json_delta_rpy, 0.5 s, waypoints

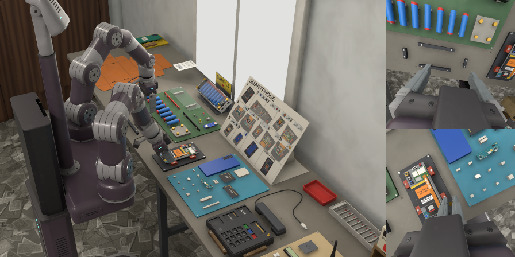R 368 39 56, 43 -12 -89, -29 -96 -1, 12. L 407 349 134, 0 0 -100, 0 -100 0, 94. Base. Camera -308 -1447 1354, 38 72 -58, 89 -46 0

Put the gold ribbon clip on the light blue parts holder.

{"right": {"position": {"x": -9.2, "y": -59.0, "z": -14.2}, "rotation": {"roll": 0.6, "pitch": 4.2, "yaw": -24.2}, "grip": 0.00}, "left": {"position": {"x": 0.3, "y": 0.0, "z": -0.2}, "rotation": {"roll": 0.1, "pitch": 0.0, "yaw": 0.0}}, "base": {"forward": 0.0, "left": -0.1, "turn_left": 0.0}}
